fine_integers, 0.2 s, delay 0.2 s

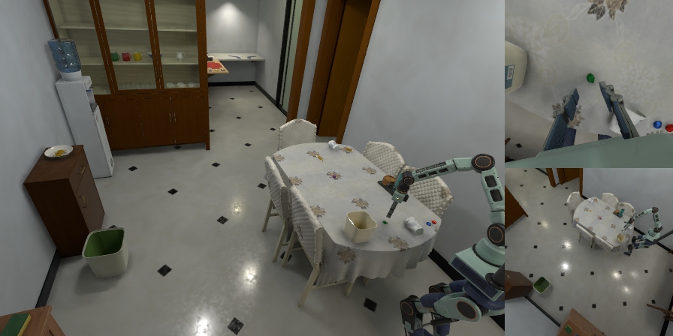R 527 102 877, 1 1 -100, 49 -87 -1, 50. Base. Camera -307 1501 2031, 76 -35 -55, -38 -92 6
52727,10213,87730,-30301,-7882,-251,5046,0,0,0

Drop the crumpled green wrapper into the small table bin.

53238,9491,84533,-30308,-7971,-57,5043,2,-28,-1
